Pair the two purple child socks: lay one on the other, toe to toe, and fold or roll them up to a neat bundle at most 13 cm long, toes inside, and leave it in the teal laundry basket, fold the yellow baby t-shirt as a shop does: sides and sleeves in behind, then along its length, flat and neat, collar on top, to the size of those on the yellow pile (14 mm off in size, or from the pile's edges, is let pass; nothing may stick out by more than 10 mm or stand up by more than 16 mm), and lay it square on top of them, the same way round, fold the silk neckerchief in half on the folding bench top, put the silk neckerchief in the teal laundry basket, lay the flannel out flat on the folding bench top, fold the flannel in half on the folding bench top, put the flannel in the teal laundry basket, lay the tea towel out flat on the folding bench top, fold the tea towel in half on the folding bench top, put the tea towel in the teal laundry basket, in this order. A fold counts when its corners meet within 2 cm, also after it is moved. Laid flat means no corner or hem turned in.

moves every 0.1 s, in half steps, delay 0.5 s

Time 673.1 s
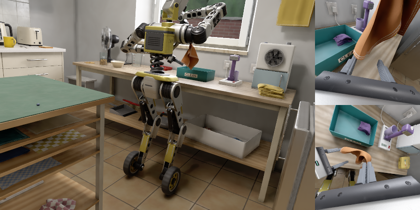C516 R568505731547586518588454491002e605447687 L558550743593538496495500400055e436527758

L509498498498498486500
L509498498498500488500
L514500498501500492500
L521502498501500492497
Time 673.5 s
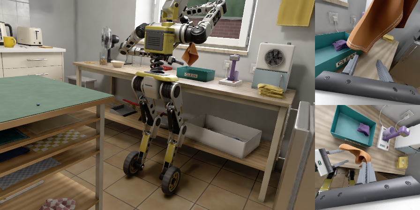C516 R568501731547586518588454491002e604443685 L559550742597524495495500400053e435532753

L531502497499500493500
L538502499500500494500
L544502499500500494500
L546502498499500496500
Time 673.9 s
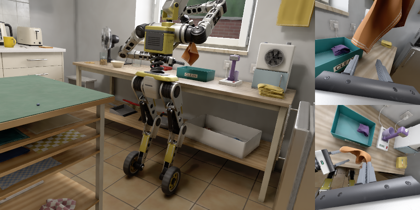C516 R568500731547586518588454491002e604443685 L561549742599514495495500400050e436538749

L543502498499500496500
L537504500500500497500
L528502499500500497500
L518502500
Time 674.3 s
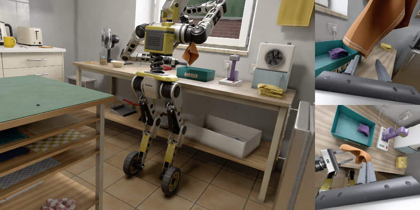C516 R568500731547586518588454491002e604443685 L569550741600509496495500400047e443544748

hold
L503500500
hold
hold
